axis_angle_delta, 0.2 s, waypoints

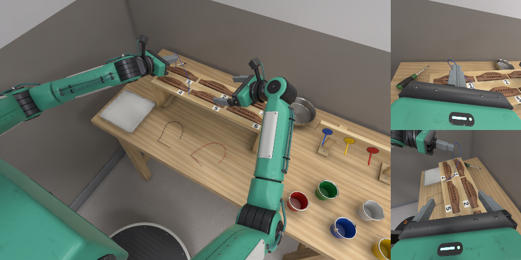R 714 -67 250, 12 84 -52, 99 -13 2, 110. L 752 183 257, 91 -22 -36, -24 -97 0, 0. Camera 183 -281 871, 45 30 -84, 52 -86 -3

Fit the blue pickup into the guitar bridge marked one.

right position: 0.0 0.0 0.0
left position: 1.0 1.4 -0.7; rotation: -0.05 -0.99 -0.10 0.4; gripper: 0.1
